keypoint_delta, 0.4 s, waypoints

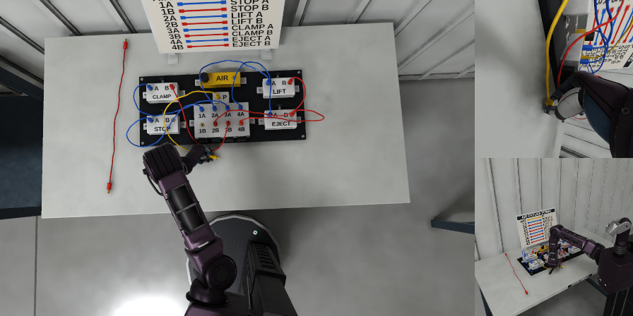R -108 1252 142, 71 70 -10, 13 0 99, 3, tips 12 27 105, 13 48 106, 6 37 54, -8 33 49, -18 33 44. Base. Camera 2113, -1 99 11, 100 1 0

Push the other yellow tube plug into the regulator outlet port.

R503487502494506505493506496t502522492i504478490m500501498r499502498l500501499
